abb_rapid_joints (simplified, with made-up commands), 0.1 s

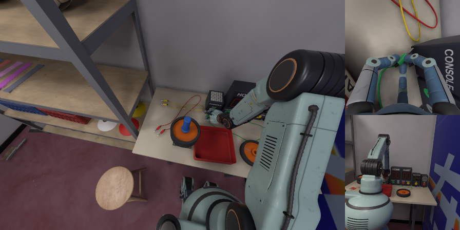R joints 2 40 124 144 30 -105, 500 54 804, 54 28 -79, 70 -67 24, 14, tips 0 -16 146, 11 6 145, -13 9 146. Torso joints 272. Base. Camera 39 224 1506, 51 10 -86, 20 -98 0
MoveAbsJ [2.1,39.7,123.9,143.8,30.5,-105.1], v10, fine, tool0;
g_MoveTo 13.5;
Set_thumb [0.0,-15.6,145.6];
Set_index [11.3,6.2,145.1];
Set_middle [-13.1,8.8,146.1];
Set_torso [271.8];
Set_base [0.0,0.0,0.0];

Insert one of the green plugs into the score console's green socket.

MoveAbsJ [2.9,39.5,125.1,144.4,32.8,-100.9], v50, fine, tool0;
g_MoveTo 9.4;
Set_thumb [0.0,-13.2,144.7];
Set_index [11.1,6.0,145.0];
Set_middle [-11.6,6.7,145.3];
Set_base [0.2,0.0,0.0];
